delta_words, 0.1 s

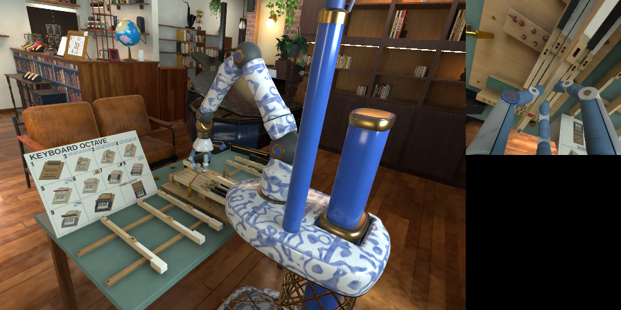R -102 530 1099, -1 100 -1, -61 -1 -79, 23, tips 0 -7 146, 21 14 146, -21 14 145. Base. Camera 650, 3 38 92, 100 -8 0

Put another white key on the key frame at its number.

R right 21 down 9 away 30 tipaway 0 close 15t500513493i496492497m502490497
